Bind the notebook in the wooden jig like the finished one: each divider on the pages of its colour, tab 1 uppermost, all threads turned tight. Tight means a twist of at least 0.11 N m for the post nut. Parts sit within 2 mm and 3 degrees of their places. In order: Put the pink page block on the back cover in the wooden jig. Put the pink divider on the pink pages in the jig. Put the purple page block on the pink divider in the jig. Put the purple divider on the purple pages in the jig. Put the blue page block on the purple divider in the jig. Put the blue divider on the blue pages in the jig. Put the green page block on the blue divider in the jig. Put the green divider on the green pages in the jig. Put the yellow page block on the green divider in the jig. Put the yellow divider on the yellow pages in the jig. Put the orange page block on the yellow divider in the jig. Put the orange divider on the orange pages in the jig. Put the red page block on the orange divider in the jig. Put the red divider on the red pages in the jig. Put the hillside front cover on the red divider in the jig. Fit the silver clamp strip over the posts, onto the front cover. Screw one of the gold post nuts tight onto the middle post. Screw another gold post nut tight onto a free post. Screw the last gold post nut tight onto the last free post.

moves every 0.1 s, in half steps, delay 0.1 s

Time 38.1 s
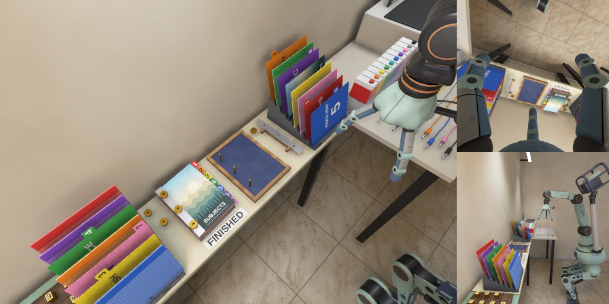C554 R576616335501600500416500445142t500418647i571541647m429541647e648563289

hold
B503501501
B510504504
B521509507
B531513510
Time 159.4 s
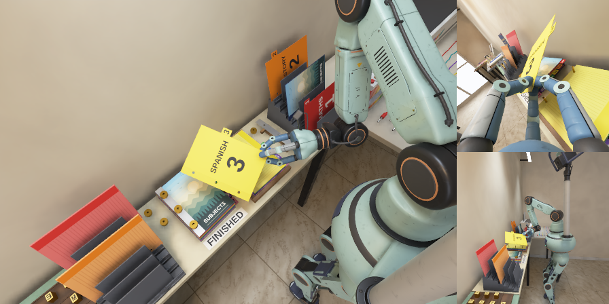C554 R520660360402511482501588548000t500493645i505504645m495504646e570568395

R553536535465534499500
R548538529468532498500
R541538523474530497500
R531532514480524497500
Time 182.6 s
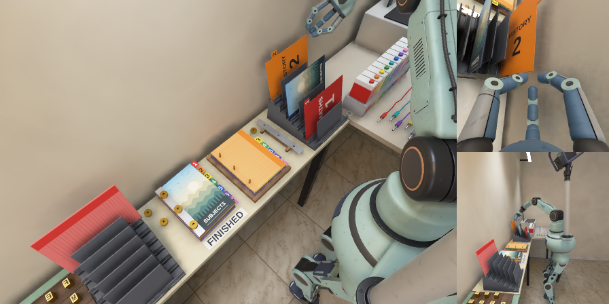C554 R566636470428567481460482590020t500482647i515509647m485509647e602569399

R474514481
R476506479
R484498481496496499500
R493498486491492496500
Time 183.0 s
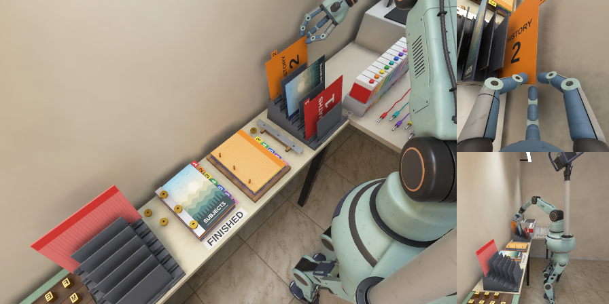C554 R561639466428567481460482590020t500482647i515509647m485509647e599565397

R501498490485488494500
R506500491481484495500
R506500493483486495500
R505500495486490496500
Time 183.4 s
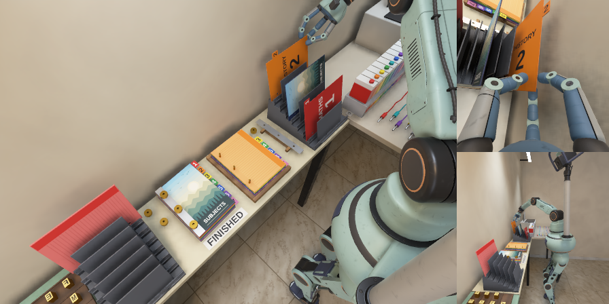C554 R561638463432567469452492587020t500482647i515509647m485509647e598571400

R503498497492494498500
hold
hold
hold
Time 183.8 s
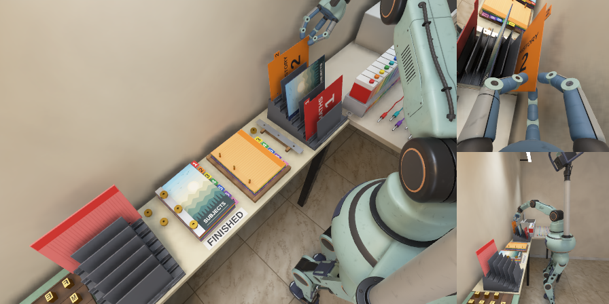C554 R562638462435566461448499585020t500482647i515509647m485509647e598577402

Rt500505500i496497500m505497500
hold
Rt500505500i495497500m505497500
Rt500505500i495497500m505497500
Rt500505500i495497500m505497500
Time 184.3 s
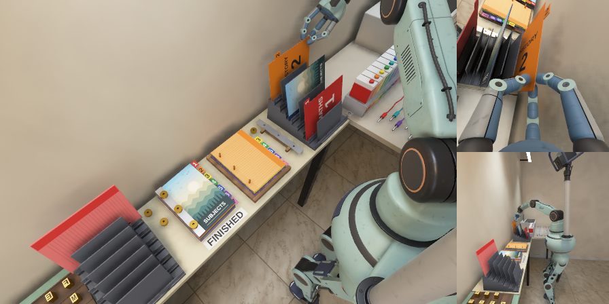C554 R562638462435566461448499585010t500487647i512506647m489506647e598577402

Rt500505500i495497500m505497500
Rt500500499i494497499m505497499
Rt500508496i491494494m510494494
Rt500520488i477486481m524486481
Rt500530479i467481466m534480465
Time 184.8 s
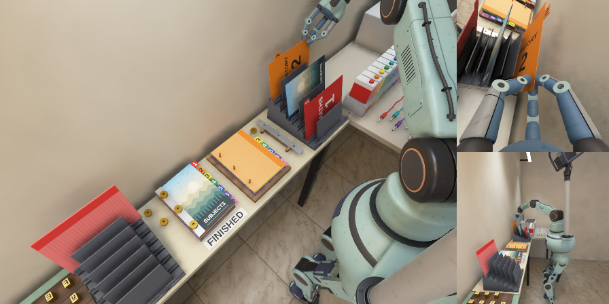C554 R562638462435566461448499585000t500491647i506504647m494504647e598577402

R498496499t500531476i465479462m536479461
R496486499i465479463
R492472498m535479462
R486456492499502504500t500529478
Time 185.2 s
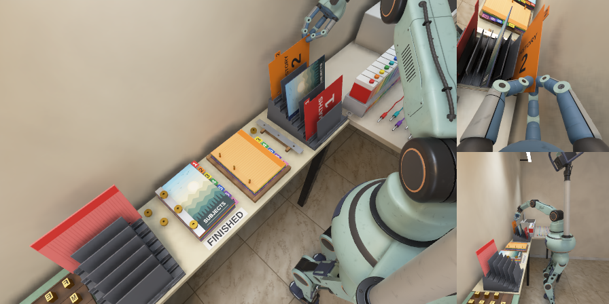C554 R561636462436566461448499585000t500493645i505504646m495504646e598576402

R472448480496504507500
R458450464493506513500
R442462445487510519500
R430478428481516524500
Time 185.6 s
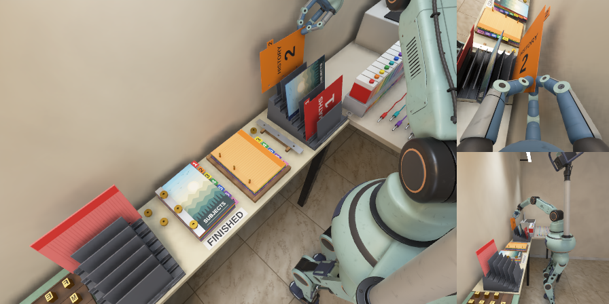C554 R554626456430559461451499587000t500493645i505504646m495504646e595567398

R428494413475520524500
R435508402467522522500
R450520398464524518500
R468526394460526510500
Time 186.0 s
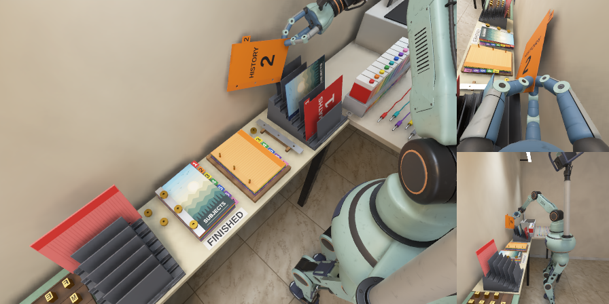C554 R539625437415539463464511593000t500493645i505504646m496504646e591552389

R483532392457526507500
R493536395457526505500
R499538401458526501500
R503542402456526501500
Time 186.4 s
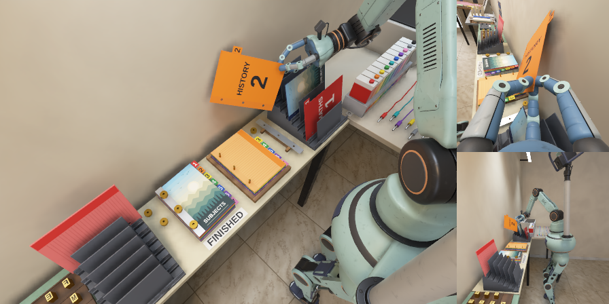C554 R535631414407524472482538591000t500493645i505504646m496504646e591545383

R504544408456526501500
R503546416456526501500
R501550424456524501500
R502554430456522503500
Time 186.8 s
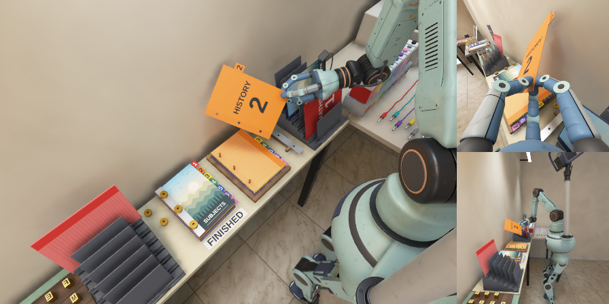C554 R535639397403517484498562578000t500493645i505504646m496504646e592545383

R500558436456522503500
R499562440456524503500
R498566444458522501500
R500570446456522501500
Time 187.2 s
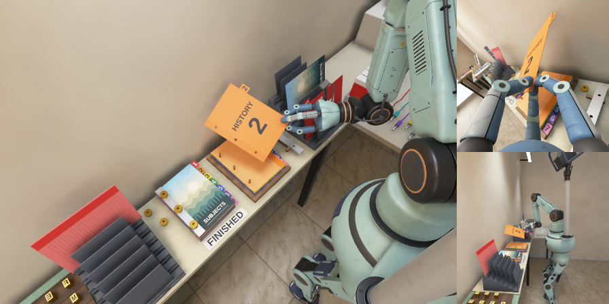C554 R535653382401511499509587549000t500493645i505504646m496504646e594558393

R499570450458522501500
R498566454467520500500
R498554462473516499500
R498538475482510499500
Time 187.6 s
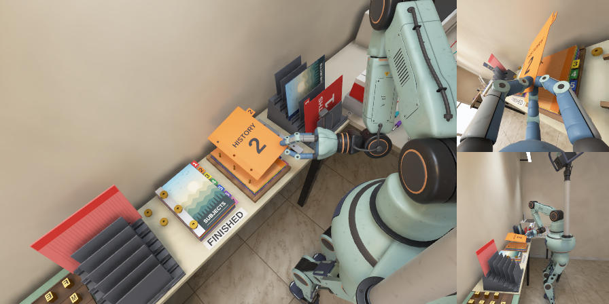C554 R535668371401512511514597521000t500493645i505504646m496504646e593580403

R500524485490506497500
R500510494
hold
hold
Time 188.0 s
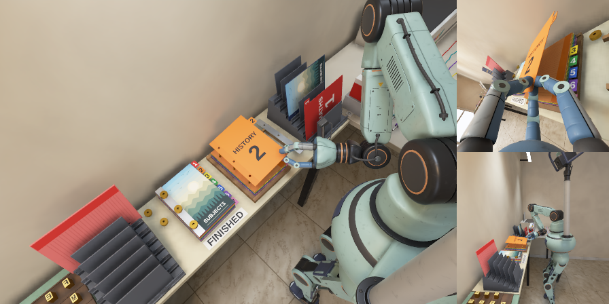C554 R535672369402514514516598514000t500493645i505504646m496504646e592589406

hold
R499506502
R499512502499500498500
R500514500497500495500
R498514499497500495500
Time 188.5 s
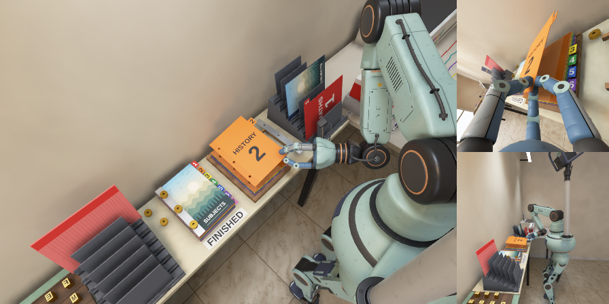C554 R535674369402515514517598513000t500493645i505504646m496504646e592590406

hold
R500502500499500498500
hold
R500500500
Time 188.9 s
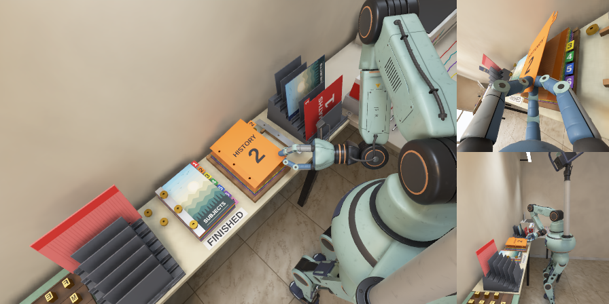C554 R535675369403518514520597512000t500493645i505504646m496504646e591590406

hold
hold
R500504500
R500508500
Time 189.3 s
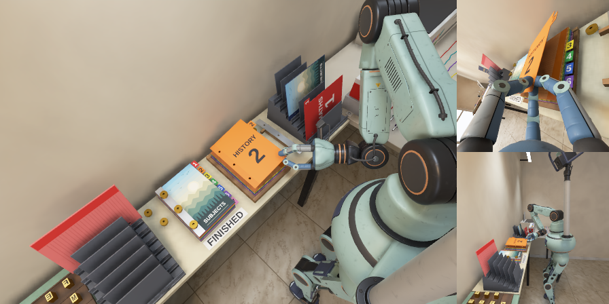C554 R535676369403518514520597512000t500493645i505504646m496504646e591590406

R500512500
R500512500
R500514500
R500516500
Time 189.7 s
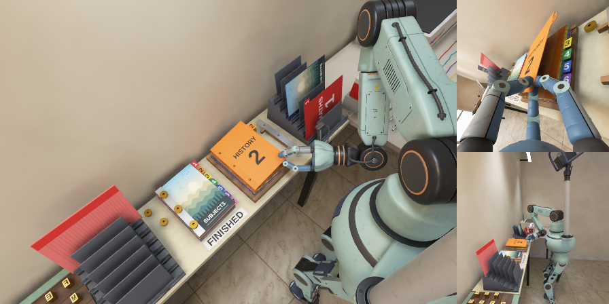C554 R535678369403518514520597512000t500493645i505504646m496504646e591593406

R500514500
R500512500
hold
hold
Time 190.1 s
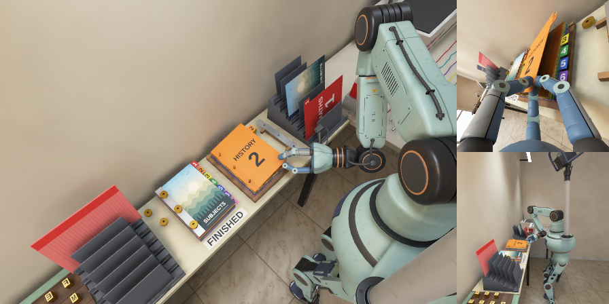C554 R535681369403518514520597512000t500493645i505504646m496504646e591596407

hold
Rt500516490i480488484m520488484
Rt500501500i499500500m501500500
Rt500498500i502501500m498501500
Rt500497500i503502500m497502500
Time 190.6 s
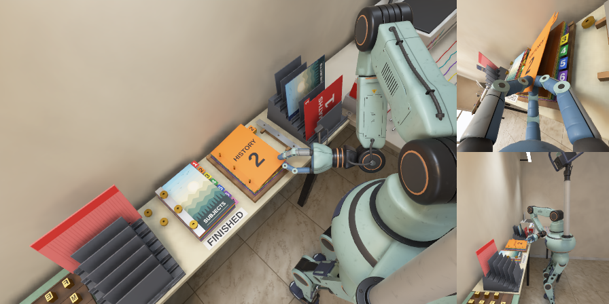C554 R535681369403518514520597512000t500492646i506504646m495504646e591596407

Rt500490499i509504499m490505499
Rt500481499i514507500m485507500
Rt500486500
Rt500494501i508504501
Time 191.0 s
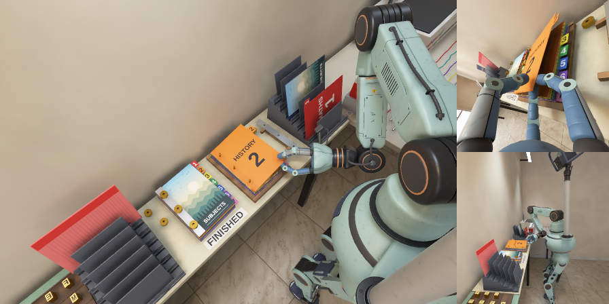C554 R535681369403518514520597512019t500480646i514509646m486509646e591596407

hold
hold
hold
R501500498500498500500
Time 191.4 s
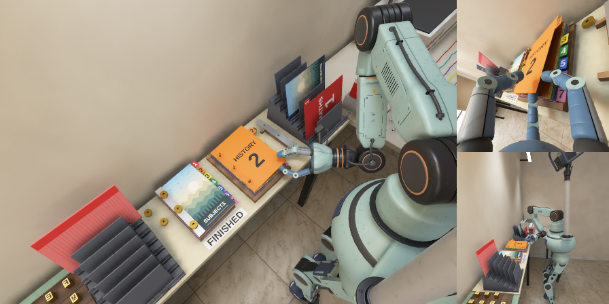C554 R535681369403518514520597512035t500474647i521513646m478513647e591596407

R501500496500496500500
R503500497498494499500
R503498497498492499500
R503498495500492500500
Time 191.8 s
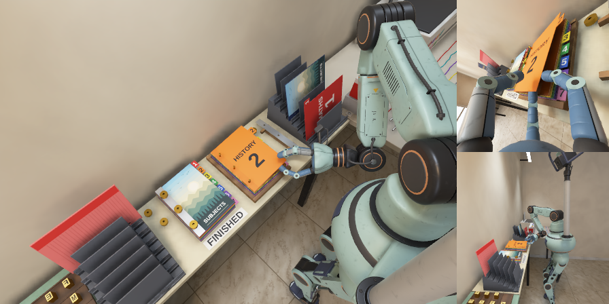C554 R535681368402518511520597512035t500474647i522513647m478513647e592595407

R503498495501494498500
R503498495499494498500
R502500494498492499500
R502500494498492499500
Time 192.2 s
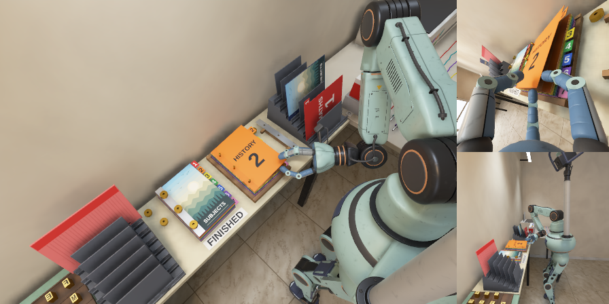C554 R536681367402519505520597512035t500474647i522513647m478513647e593593406

R503498495499492498500
R503498495500492500500
R503500495500494500500
R501500496498494499500
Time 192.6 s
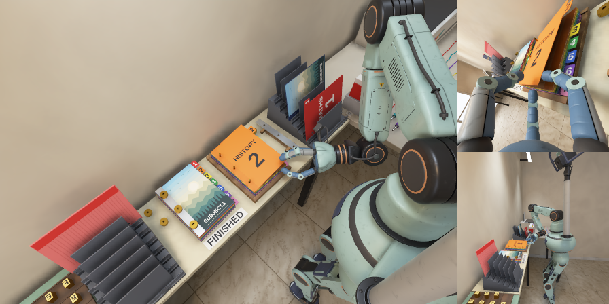C554 R536680366402520500520597513035t500474647i522513647m478513647e594591406

hold
R498498501501498498500
R499498504
R498500506
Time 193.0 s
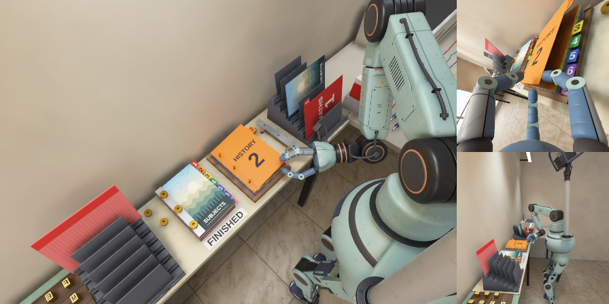C554 R536680365402520497520597513035t500474647i522513647m478513647e594590406

R506502510
R515500512
R519500513
R518500511
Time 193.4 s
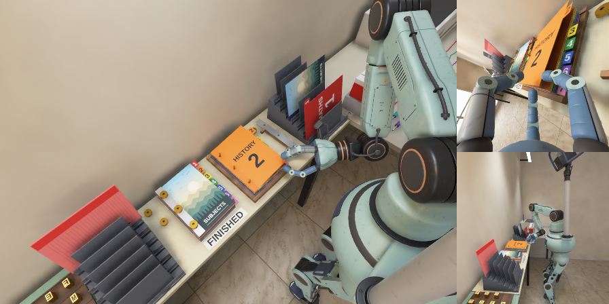C554 R538680367402521497520597513035t500474647i522513647m478513647e596588405

R513500507
hold
hold
hold
R498490499500498500500t500505500i496497500m504498500
